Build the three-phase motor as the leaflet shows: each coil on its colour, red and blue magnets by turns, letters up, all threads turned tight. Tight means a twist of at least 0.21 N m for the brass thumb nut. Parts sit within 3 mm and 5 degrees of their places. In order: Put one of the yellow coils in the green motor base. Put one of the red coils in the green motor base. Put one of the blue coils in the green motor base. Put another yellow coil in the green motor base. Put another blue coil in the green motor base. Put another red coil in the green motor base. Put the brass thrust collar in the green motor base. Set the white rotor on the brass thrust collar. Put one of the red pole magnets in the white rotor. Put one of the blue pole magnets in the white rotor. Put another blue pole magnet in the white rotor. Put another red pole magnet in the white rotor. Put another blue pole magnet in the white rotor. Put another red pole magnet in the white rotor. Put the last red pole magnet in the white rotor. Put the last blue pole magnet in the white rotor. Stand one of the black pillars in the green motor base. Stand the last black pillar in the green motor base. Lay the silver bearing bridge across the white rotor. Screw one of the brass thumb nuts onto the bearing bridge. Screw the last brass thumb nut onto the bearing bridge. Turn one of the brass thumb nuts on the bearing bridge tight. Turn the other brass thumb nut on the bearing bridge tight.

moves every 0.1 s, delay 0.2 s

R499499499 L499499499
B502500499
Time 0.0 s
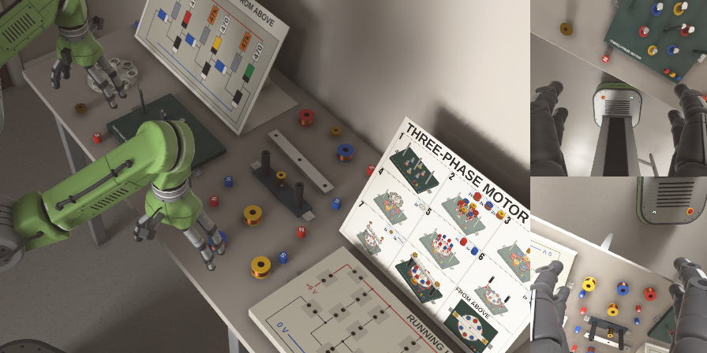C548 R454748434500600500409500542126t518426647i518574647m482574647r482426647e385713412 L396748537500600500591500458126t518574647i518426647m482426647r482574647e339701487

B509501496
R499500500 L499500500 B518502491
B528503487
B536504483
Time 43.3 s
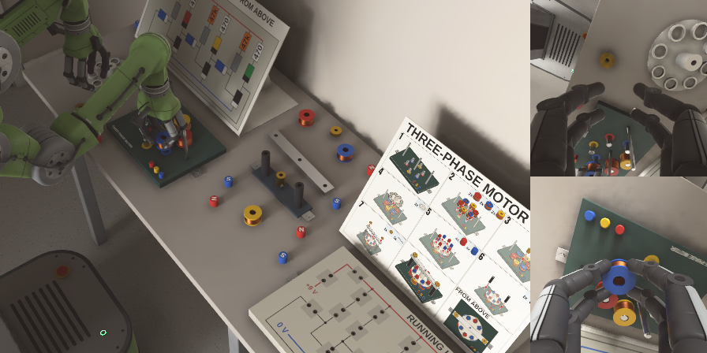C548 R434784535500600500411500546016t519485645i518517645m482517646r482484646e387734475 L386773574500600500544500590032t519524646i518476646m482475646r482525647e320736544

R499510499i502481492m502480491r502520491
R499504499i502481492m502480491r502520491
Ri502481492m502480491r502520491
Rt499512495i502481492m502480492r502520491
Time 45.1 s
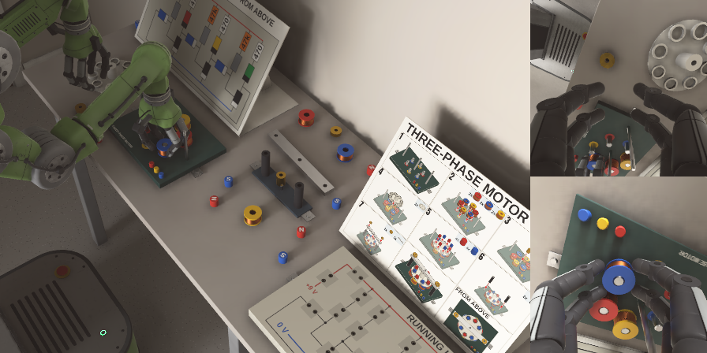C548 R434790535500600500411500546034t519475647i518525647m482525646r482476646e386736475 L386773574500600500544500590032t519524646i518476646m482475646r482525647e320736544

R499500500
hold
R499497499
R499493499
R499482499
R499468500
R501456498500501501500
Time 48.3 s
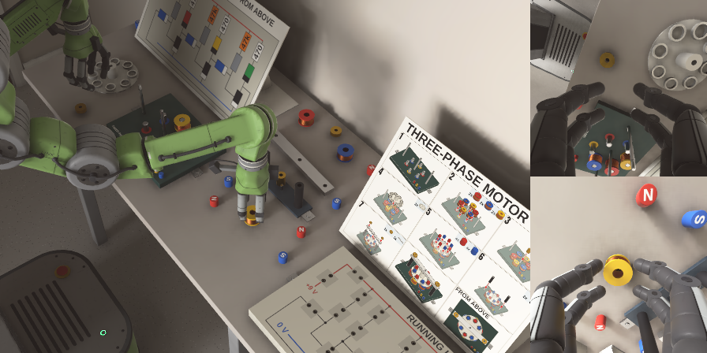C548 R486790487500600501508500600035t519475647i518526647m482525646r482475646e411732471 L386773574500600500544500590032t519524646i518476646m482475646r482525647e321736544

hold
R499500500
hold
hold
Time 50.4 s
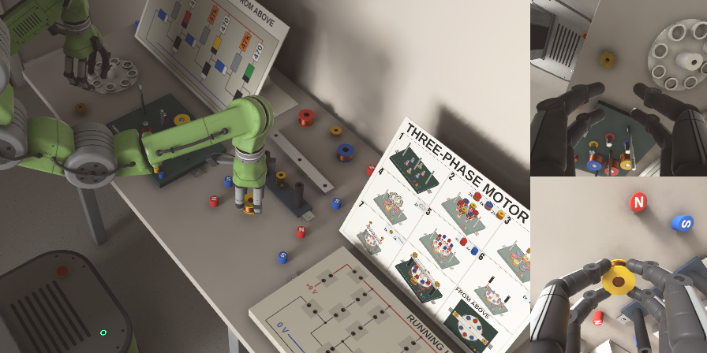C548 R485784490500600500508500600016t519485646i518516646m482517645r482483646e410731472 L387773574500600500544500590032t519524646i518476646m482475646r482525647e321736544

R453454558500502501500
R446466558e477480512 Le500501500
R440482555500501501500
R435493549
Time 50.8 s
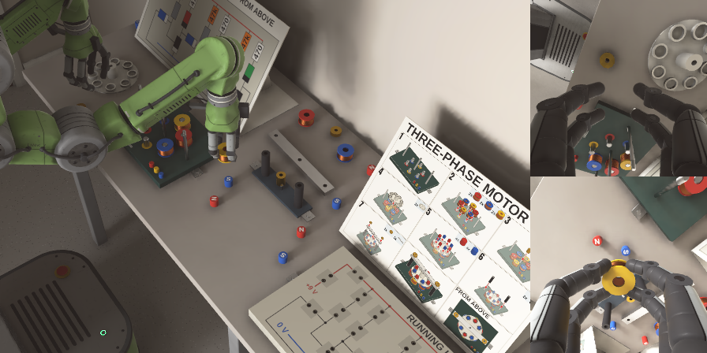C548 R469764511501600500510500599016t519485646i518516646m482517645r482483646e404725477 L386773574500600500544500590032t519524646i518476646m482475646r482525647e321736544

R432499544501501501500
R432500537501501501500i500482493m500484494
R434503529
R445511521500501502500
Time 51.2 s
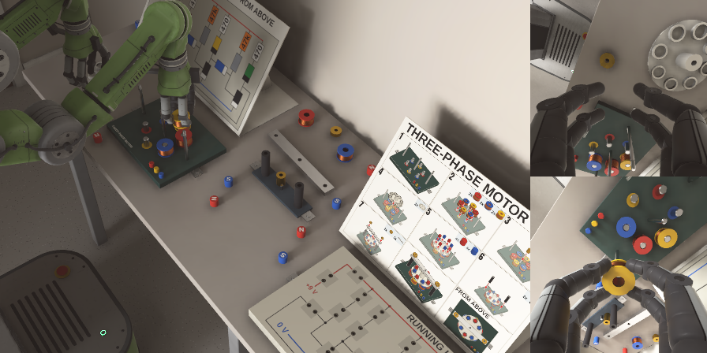C548 R443761531501600500511500599016t519485646i518516646m482517645r482483646e393724479 L386773574500600500544500590032t519524646i518476646m482475646r482525647e321736544

R461524513
R478535506
R490541502
R497536500
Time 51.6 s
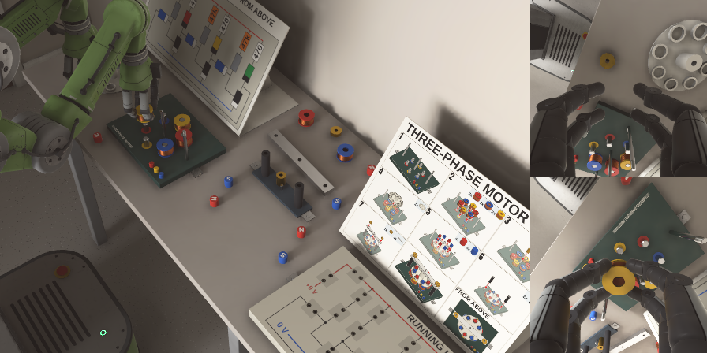C548 R424766539501600499512501599016t519485646i518516646m482517645r482483646e386729477 L386773574500600500544500590032t519524646i518476646m482475646r482525647e321736544

R499523499501501500500
R499511499
hold
hold
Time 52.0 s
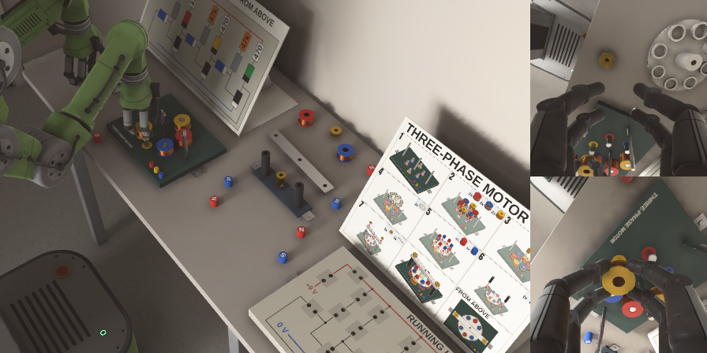C548 R422780540500600499513501599016t519485646i518516646m482517645r482483646e385737476 L387773575500600500544500590032t519524646i518476646m482475646r482525647e321736544

hold
hold
R499503499
R499506499
R499507500
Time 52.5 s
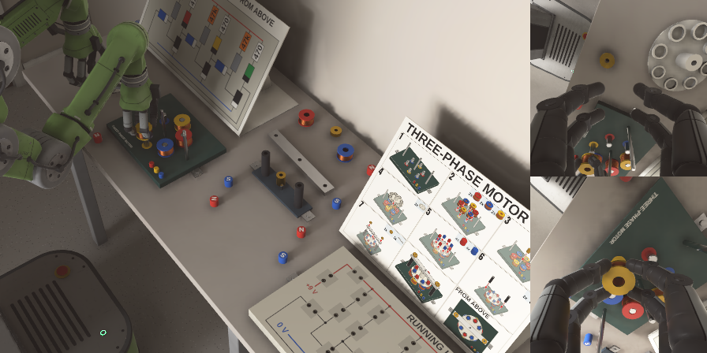C548 R422781540500600500513500599016t519485646i518516646m482517645r482483646e384738475 L386773574500600500544500590032t519524646i518476646m482475646r482525647e321736544

R499505500
R499504499
R500504499t499511495i501482493m501485494r501518492
R500510499
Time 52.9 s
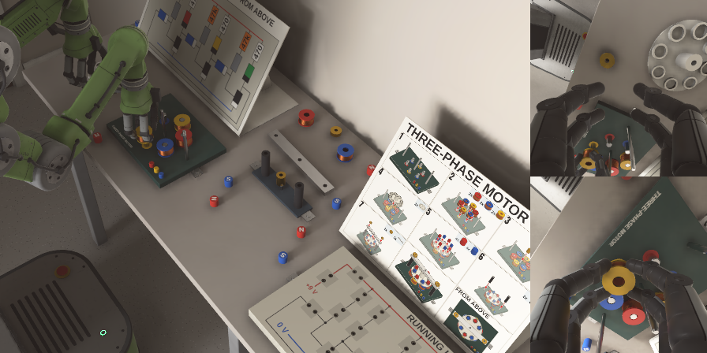C548 R421784540500600500513500599016t519485646i518516646m482517645r482483646e384739475 L386773574500600500544500590032t519524646i518476646m482475646r482525647e321736544

R499515499
R499513500i501481492m501483493r501519492
R499508499
Rt499512495i501480492m501483493r501520492
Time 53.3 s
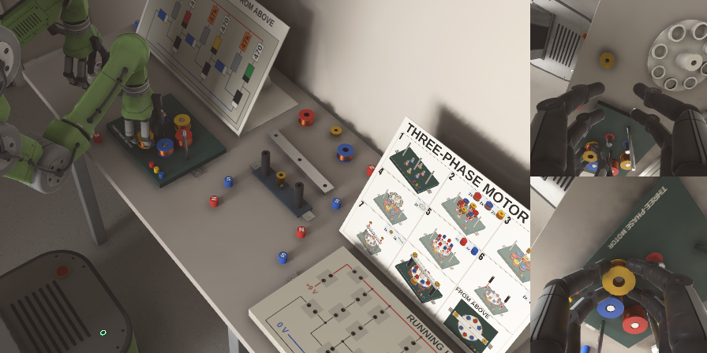C548 R422788540500600500513500599016t519485645i518517646m482517645r482484645e384740474 L386773574500600500544500590032t519524646i518476646m482475646r482525647e321736544

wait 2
Rt499506498i500490496m500491497r500510496
Rt501500500i500499500m500499500r500501500
Rt500499500i500501500m500501500r500499500
Rt500499500i500501500m500501500r500499500
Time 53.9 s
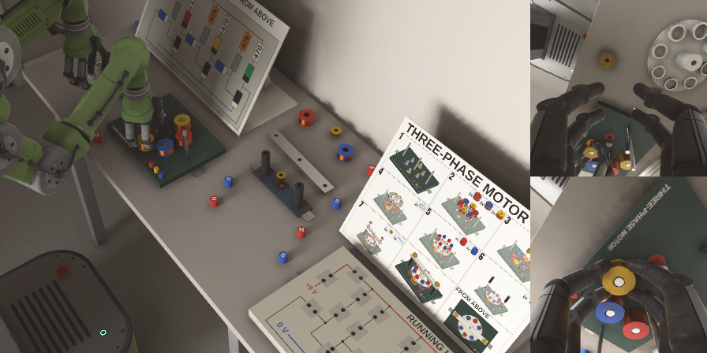C548 R422790540500600500513500599016t519485646i518517646m482517645r482483646e384741474 L386773574500600500544500590032t519524646i518476646m482475646r482525647e321736544

Rt499498500i500502500m500502500r500498500
Rt500497500i500502500m500502500r500498500
Rt499493500i500505500m500506500r500494500
Ri500505500m500507500
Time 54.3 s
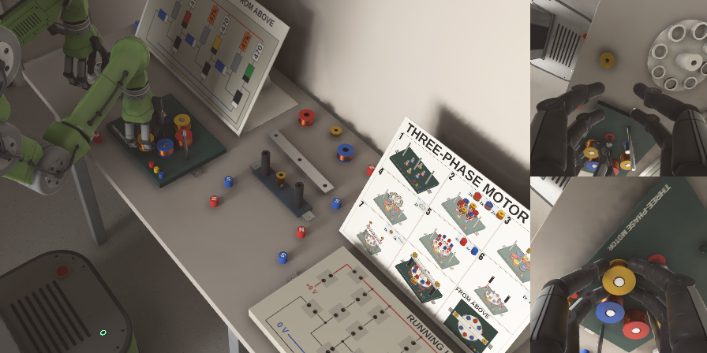C548 R422790540500600500513500599021t519482646i518520646m482520646r482481646e384741474 L386773574500600500544500590032t519524646i518476646m482475646r482525647e321736544

hold
Rm500501500
Rm500499500
R500500500m500498501
hold
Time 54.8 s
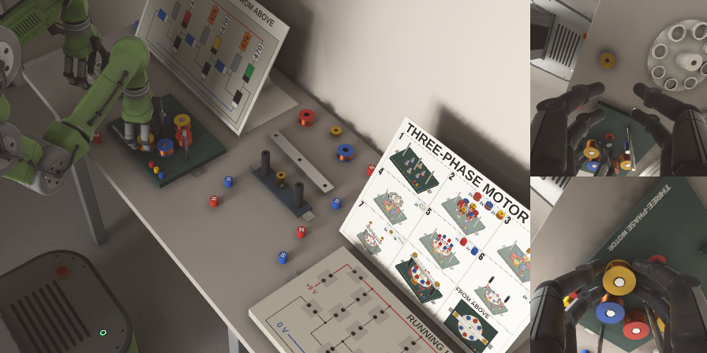C548 R421790540500600500513500599033t518476646i518525646m482525646r482475646e384741474 L386773574500600500544500590032t519524646i518476646m482475646r482525647e321736544

hold
R499496500
R499492500t500499501
R499480500
R499465499
R501454498
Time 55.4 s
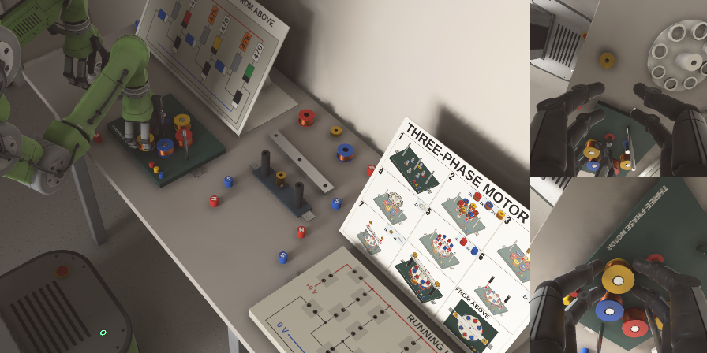C548 R422789540500600500513500599033t518476646i518525646m482525647r482475646e384740474 L386773574500600500544500590032t519524646i518476646m482475646r482525647e321736544

R505450496500500500500
R514457490
R527470481500501500500
R542483471
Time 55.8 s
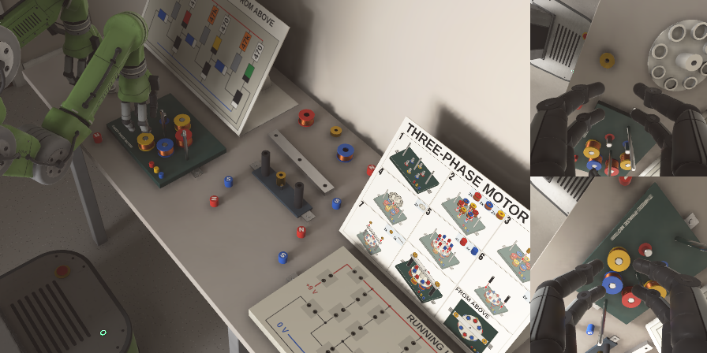C548 R422774540500600501513499599034t518475647i518525646m482524647r482475646e385734476 L386773574500600500544500590032t519524646i518476646m482475646r482525647e321736544

R556493462499502500500
R564499457499503500500
R567500454500503500500
R569499453500503499500
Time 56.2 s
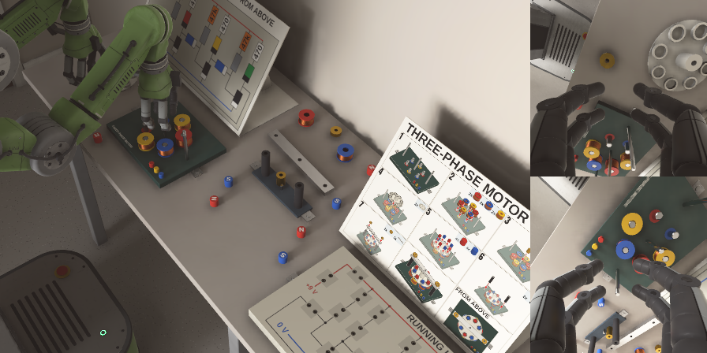C548 R439763529500600501515499599034t518475647i518525646m482524647r482475646e389728476 L386773574500600500544500590032t519524646i518476646m482475646r482525647e321736544

R569499453
R569499453499502498500
R569500453499503498500
R568499453499503499500
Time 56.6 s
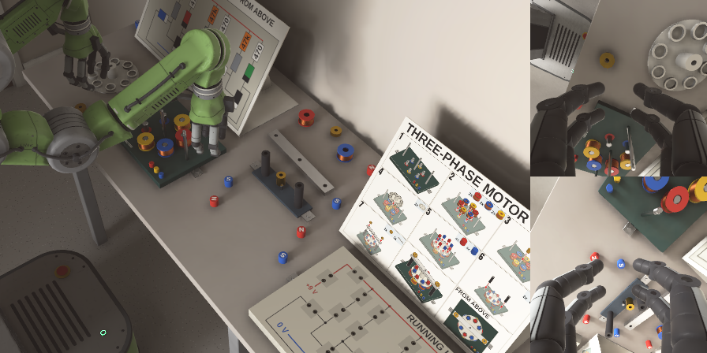C548 R464763512499600501518499598034t518475647i518525646m482524647r482475646e402725476 L386773574500600500544500590032t519524646i518476646m482475646r482525647e321737544

R566499455499503499500
R558499461
R546501469500502498500
R531504478
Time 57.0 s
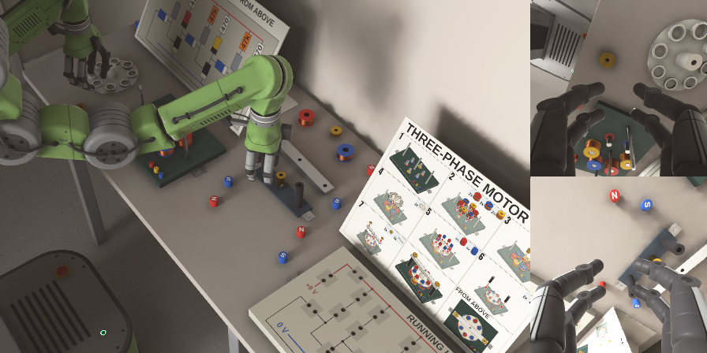C548 R496764490498600500522500598034t518475647i518525646m482524647r482475646e423720474 L386773574500600500544500590032t519524646i518476646m482475646r482525647e321737544

R516508488
R506508496
Re496483499
R499500500
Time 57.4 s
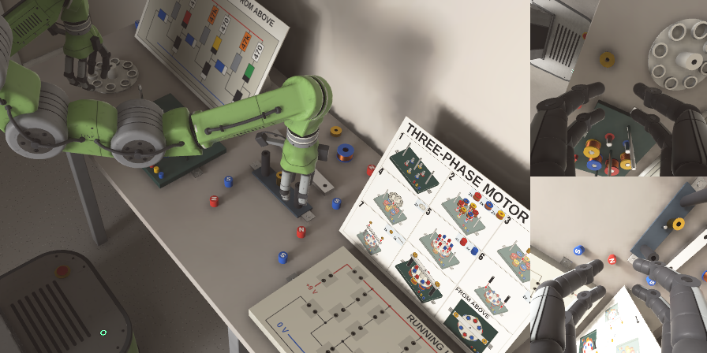C548 R510766480499600501524500597034t518475647i518525646m482524647r482475646e435716471 L387773574500600500544500590032t519524646i518476646m482475646r482525647e320736544

R499499500
Re496481500
hold
Re496480500
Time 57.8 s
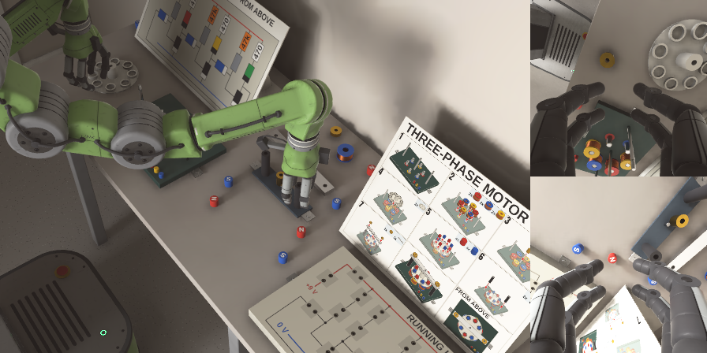C548 R511767480500600500524500597034t518475647i518525646m482524647r482475646e435717471 L386773574500600500544500590032t519524646i518476646m482475646r482525647e320736544

R498498501
Re496480500
R498499501
hold
hold
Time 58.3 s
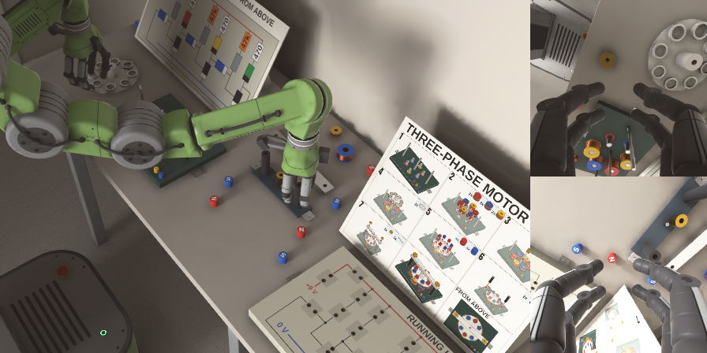C548 R511767480500600500524500597034t518475647i518525646m482524647r482475646e435717471 L386773574500600500544500590032t519524646i518476646m482475646r482525647e321736544

B501500501
B506495510
B515487527
B526479545
B534473557
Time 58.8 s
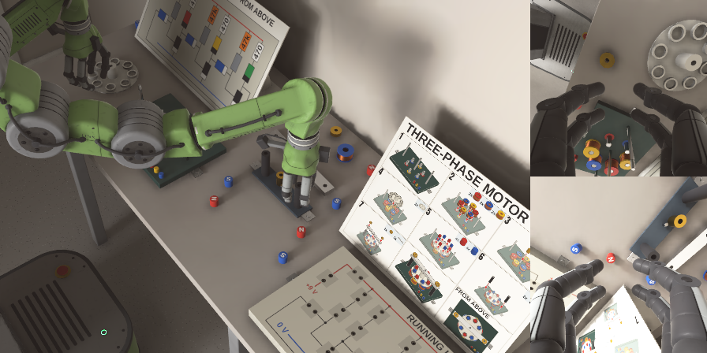C548 R511767482500600501523499597034t518475647i518525646m482524647r482475646e436717472 L386773575500600500543500590032t519524646i518476646m482475646r482525647e321736544

B536471561
B534473559
B528478548
B518486531
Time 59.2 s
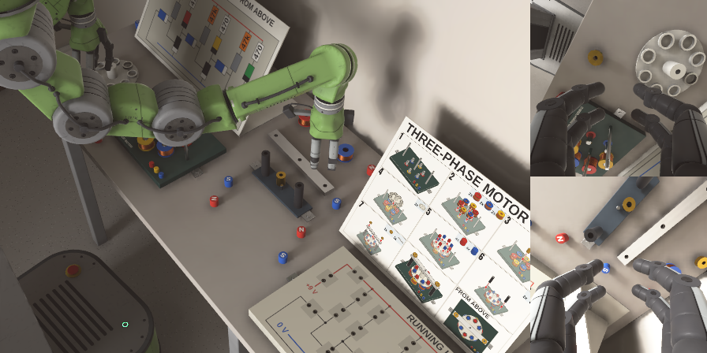C548 R527767509500600501508499600034t518475647i518525646m482524647r482475646e454717488 L390773582500600500529500596032t519524646i518476646m482475646r482525647e330737541

hold
hold
hold
hold
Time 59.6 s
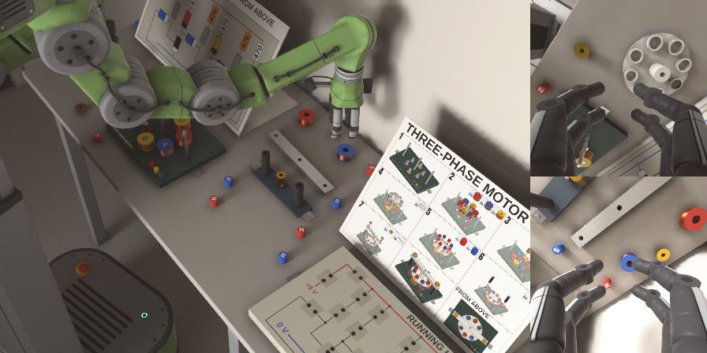C548 R536768529499600500498500600034t518475647i518525646m482524647r482475646e464717499 L392773588500600500519500598032t519524646i518476646m482475646r482525647e334736540

hold
hold
L501500501
hold
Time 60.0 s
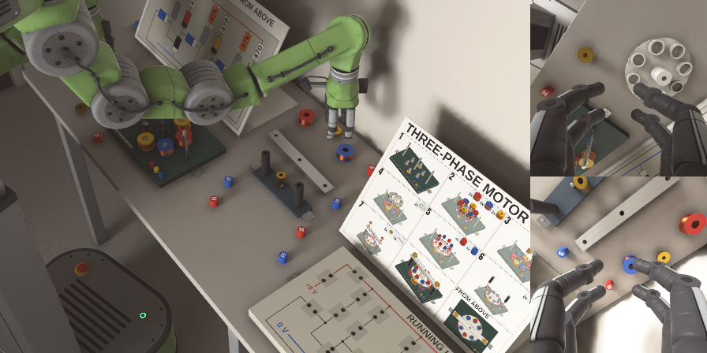C548 R534767527500600500498500600034t518475647i518525646m482524647r482475646e464717499 L390773587500600500519500598032t519524646i518476646m482475646r482525647e335736541

hold
hold
R500502501t500499500i500501501m500501500r500499501
R503509503
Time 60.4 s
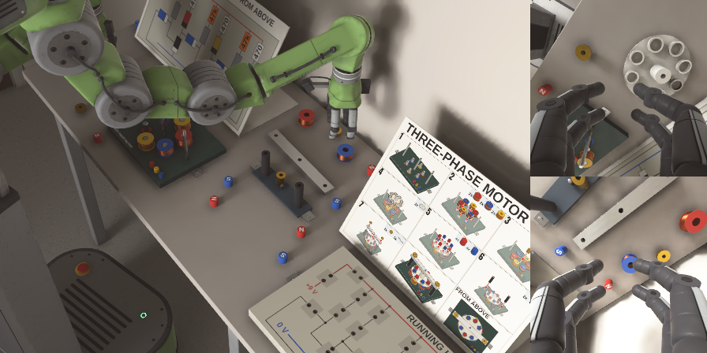C548 R535767528500600500498500600034t518475647i518525646m482524647r482475646e464717499 L391773587500600500519500598032t519524646i518476646m482475646r482525647e335736541

R507521506i500501500
R509531508
R511536509
R511534509
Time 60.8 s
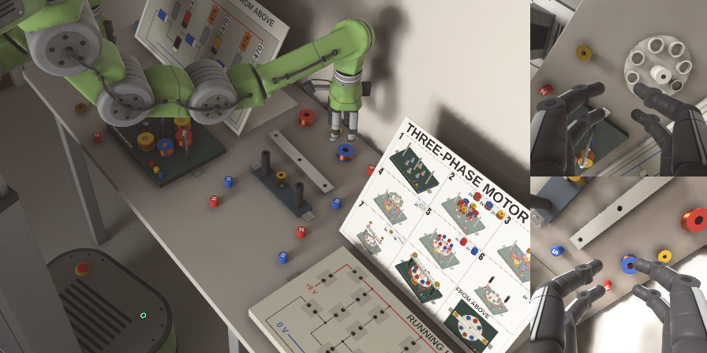C548 R536771529499600500498500600036t518474647i518526647m482525647r482474647e465717500 L391773587500600500519500598032t519524646i518476646m482475646r482525647e335736541

R507524507
R503513504
R500505501
hold
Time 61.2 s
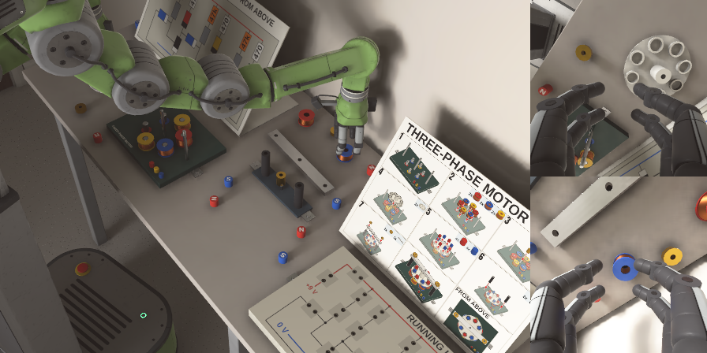C548 R540784532499600500499500600036t518474647i518526647m482525647r482474647e470715503 L391773587500600500519500598032t519524646i518476646m482475646r482525647e335736541

R499499500500500499500
hold
hold
R499498502
